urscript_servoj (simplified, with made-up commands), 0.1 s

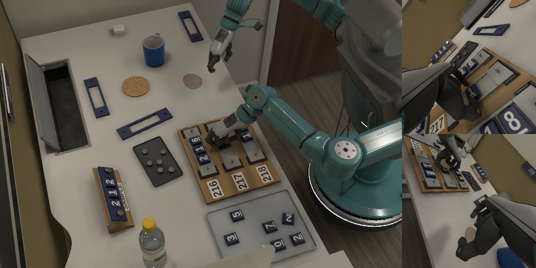R joints 125 67 -88 113 88 -65 19, 597 -260 93, 0 0 -100, 87 50 0, 35, tips 15 12 111, 15 82 112, 6 44 74. L joints 114 13 -86 85 54 -82 73, 683 9 28, 0 0 -100, -100 1 0, 21, tips 17 -22 106, 17 -71 108, 6 -44 63. Torso joints 53. Base. Camera 1051 833 1228, -21 -58 -79, -94 33 0
right: servoj([2.1888, 1.1642, -1.5337, 1.9747, 1.5289, -1.1269, 0.3286])
right: rq_move(161)
right: set_thumb([0.015, 0.012, 0.111])
right: set_index([0.015, 0.082, 0.112])
right: set_middle([0.006, 0.044, 0.074])
left: servoj([1.9842, 0.2253, -1.5062, 1.4789, 0.9468, -1.4281, 1.2706])
left: rq_move(200)
left: set_thumb([0.017, -0.022, 0.106])
left: set_index([0.017, -0.071, 0.108])
left: set_middle([0.006, -0.044, 0.063])
set_torso([0.053])
set_base([0.000, 0.000, 0.0000])

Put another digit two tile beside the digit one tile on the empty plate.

right: set_thumb([0.015, 0.012, 0.112])
right: set_index([0.015, 0.082, 0.113])
left: servoj([2.0146, 0.2214, -1.4784, 1.4714, 0.9757, -1.4583, 1.2477])
left: rq_move(198)
left: set_thumb([0.016, -0.021, 0.106])
left: set_index([0.016, -0.073, 0.108])
left: set_middle([0.006, -0.042, 0.070])
